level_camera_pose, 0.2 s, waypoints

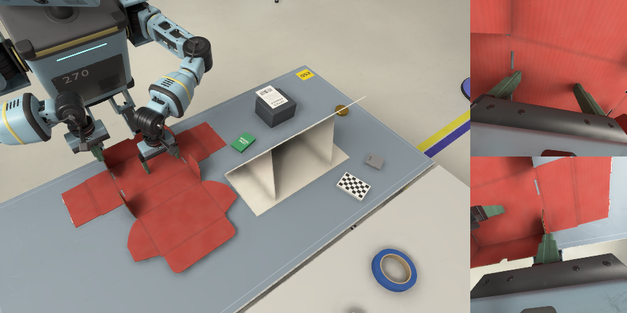R -435 783 594, 5 100 -5, -82 1 -58, 0. L -253 864 632, 1 100 -1, -81 0 -58, 104. Base. Camera 879, 0 80 61, 100 0 0
R391696399505600495418501442000 L437716408501600499419500442104 B500500500

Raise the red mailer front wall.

R394700395504600495418500442001 L440716409502600498418500442104
